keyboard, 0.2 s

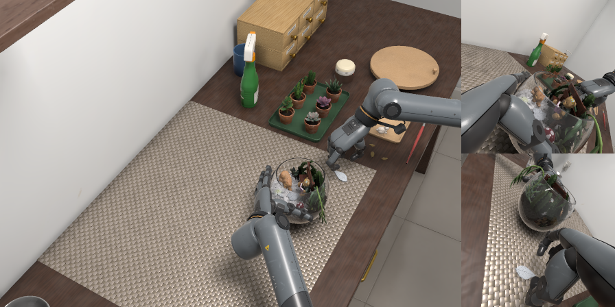R 285 1155 1077, 1 100 1, -92 1 -39, 23, tips 17 19 108, 26 74 109, 6 44 75, -13 40 67. L 134 1124 935, 79 43 44, 48 0 -88, 96, tips 23 32 112, 33 -143 96, 6 -153 101, -22 -144 97. Camera 1206, -1 72 70, 100 2 0

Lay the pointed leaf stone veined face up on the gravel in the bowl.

R> d1 f3 x5 thumb 0 1 0 middle 0 0 -2 ring 0 0 -2 L> thumb 0 2 -2
